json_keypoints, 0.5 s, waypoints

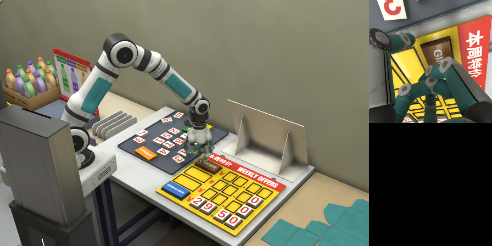R 473 -293 58, -2 -1 -100, 14 -99 0, 52, tips 0 -49 147, -14 4 118, 15 21 147, -16 22 147, 20 7 91. Base. Camera -870 -1069 1173, 72 45 -52, 51 -86 -4
{"arm": {"points": [474.8, -292.3, 177.7, 467.6, -257.3, 57.6, 478.1, -328.7, 57.9], "thumb": [0.0, -49.2, 146.5], "index": [-14.0, 4.0, 117.6], "middle": [15.4, 21.2, 146.9], "ring": [-15.7, 21.7, 147.1], "little": [20.2, 7.2, 91.3]}, "base": [0.0, 0.0, 0.000]}

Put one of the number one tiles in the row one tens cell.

{"arm": {"points": [510.3, -206.7, 169.2, 516.0, -171.4, 49.2, 503.5, -242.3, 49.3], "thumb": [0.0, -49.7, 146.5], "index": [-17.0, 5.6, 113.2], "middle": [15.5, 21.1, 146.9], "ring": [-15.6, 22.2, 146.7], "little": [20.2, 6.7, 93.3]}, "base": [-0.1, 0.1, -0.001]}
